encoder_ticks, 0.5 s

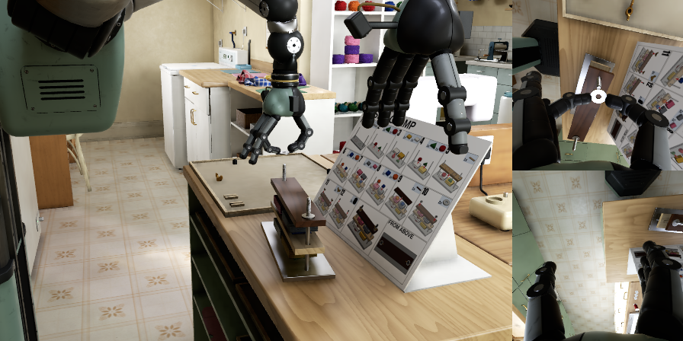R joints 150 56 -139 113 -83 29 45, 455 -371 343, 0 0 -100, 0 100 0, 126, tips 0 -75 145, 23 74 147, 0 74 147, -23 74 147. L joints 112 29 -118 113 -67 11 -3, 476 131 183, 0 -1 -100, 100 9 0, 18, tips 0 20 129, 23 -86 142, 0 -16 131, -23 -83 142. Torso joints 812. Base. Camera 96 -875 461, 29 91 -28, 95 -30 0
3754,2681,468,3334,1103,2378,2565,126,0,-75,145,23,74,147,0,74,147,-23,74,147,3325,2378,707,3337,1287,2178,2018,18,0,20,129,23,-86,142,0,-16,131,-23,-83,142,812,0,0,2048

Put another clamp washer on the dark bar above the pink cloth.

3754,2681,468,3335,1103,2378,2565,126,0,-75,145,23,74,147,0,74,147,-23,74,147,3299,2371,698,3327,1300,2153,2015,3,0,16,128,23,-87,141,0,-11,129,-23,-83,142,812,0,0,2048
